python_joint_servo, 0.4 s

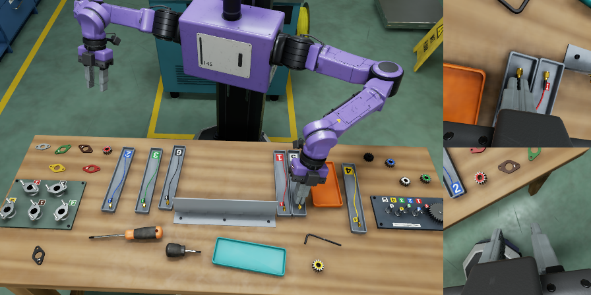R joints 128 86 83 128 -43 -119 83, 419 -330 153, 37 0 -93, 0 -100 0, 38. L joints 118 79 65 110 -70 -85 79, 530 377 25, 38 -3 -93, 36 -92 17, 3. Torso joints 564. Base. Camera 1128 357 950, -59 -22 -78, -34 94 0
right.servo_j([2.240, 1.494, 1.450, 2.233, -0.743, -2.085, 1.454])
right.gripper.move(0.038)
left.servo_j([2.064, 1.381, 1.143, 1.928, -1.216, -1.480, 1.386])
left.gripper.move(0.003)
torso.move(0.564)
base.move(0.000, 0.000, 0.000)

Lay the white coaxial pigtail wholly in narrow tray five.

left.servo_j([2.064, 1.380, 1.141, 1.929, -1.219, -1.480, 1.395])
left.gripper.move(0.018)
